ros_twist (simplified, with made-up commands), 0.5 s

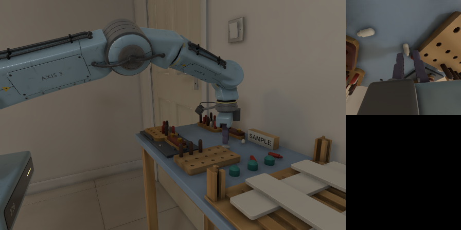R 760 1 38, 0 -1 -100, -68 -73 1, 18. Base. Camera 342 -554 278, 38 90 -23, 92 -40 -4

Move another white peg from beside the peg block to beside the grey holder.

twist: {linear: {x: -0.002, y: 0.000, z: -0.043}, angular: {x: 0.02, y: 0.00, z: 0.00}}
gripper: {position: 0.018}
cmd_vel: {linear: {x: 0.000, y: 0.000}, angular: {z: 0.000}}
